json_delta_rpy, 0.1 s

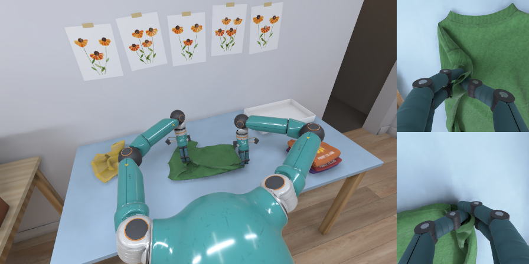R 440 -294 40, -21 0 -98, -97 14 21, 0, tips 0 1 140, 12 0 143, -12 8 147. L 534 -13 74, -28 -1 -96, 93 -24 -27, 0, tips 0 3 140, 12 -6 144, -12 -7 145. Base. Camera -246 116 843, 77 -20 -60, -30 -95 -6

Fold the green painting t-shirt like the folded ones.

{"right": {"position": {"x": 1.5, "y": 0.1, "z": -0.9}, "rotation": {"roll": -0.1, "pitch": 0.3, "yaw": 0.0}}, "left": {"position": {"x": 6.3, "y": -1.3, "z": -6.2}, "rotation": {"roll": -0.4, "pitch": 0.3, "yaw": -0.7}}}
